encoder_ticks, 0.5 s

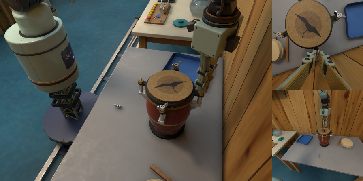R joints 24 45 88 0 47 13, 815 -353 973, 0 1 -100, 61 80 0, 11. Torso joints 143. Base. Camera 678 -870 1470, -13 68 -72, 99 13 -7
2325,2558,3054,2052,2585,2193,11,143,0,0,2048

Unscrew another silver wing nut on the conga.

2329,2592,2974,2051,2630,2190,11,143,0,0,2048
